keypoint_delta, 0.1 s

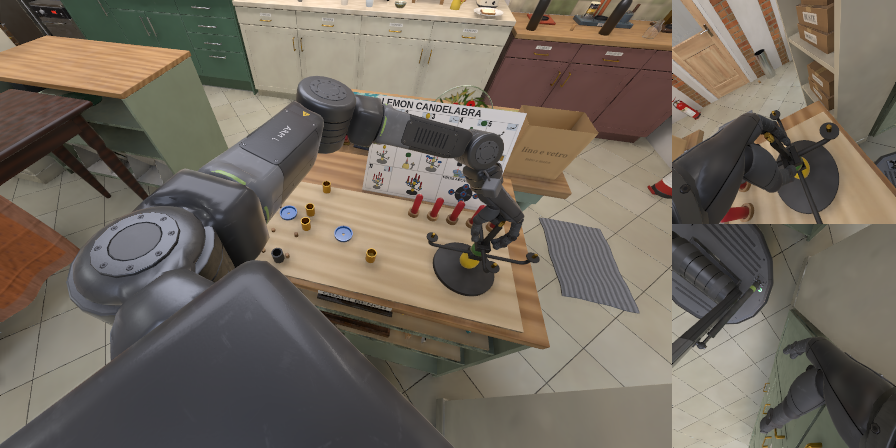R 246 733 -245, -47 48 -74, 42 86 30, 96, tips 15 -12 123, 24 105 124, 6 106 125, -10 40 66, -21 39 60. L 350 487 317, -10 97 -24, -96 -3 26, 31, tips 14 -25 124, 23 -71 125, 6 -71 125, -10 -43 56, -22 -42 51. Base. Head 44 53. Camera 1468, 0 80 60, 100 0 0

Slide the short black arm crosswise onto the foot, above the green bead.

R500500500500500500500500500t500500500i499500500m500500500r500500500l499500501 L500457500486500505511501496t501507500i500496500m500496500r500503505l500502504 B500500500
